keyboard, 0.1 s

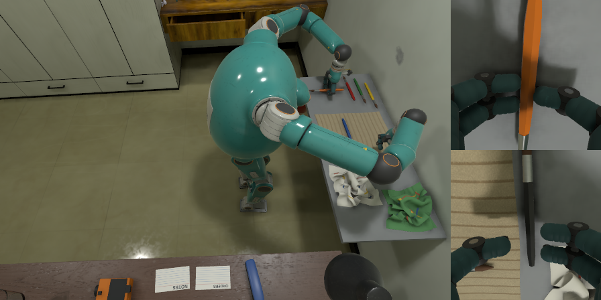R 620 955 558, 0 100 0, 4 0 -100, 26, tips 0 -22 129, 12 21 131, -12 21 131. L 493 995 971, 0 100 -1, 1 -1 -100, 10, tips 0 15 129, 12 -12 130, -12 -13 130. Base. Camera 1840, -4 85 53, 100 5 0

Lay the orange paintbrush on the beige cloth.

R> x1 L> r5 s5 q2 x10
